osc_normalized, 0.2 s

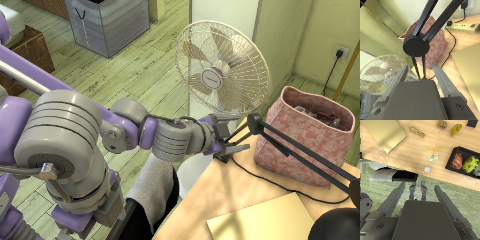R 486 8 394, 0 0 -100, 0 -100 0, 80. L 594 422 242, 44 75 -50, 58 -66 -48, 66. Camera 676 -139 886, -27 62 -74, 92 40 0

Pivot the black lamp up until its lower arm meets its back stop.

[0.000, 0.000, 0.000, 0.000, 0.000, 0.000, -1.00, 0.079, 0.126, -0.087, 0.000, 0.000, 0.000, -0.65]
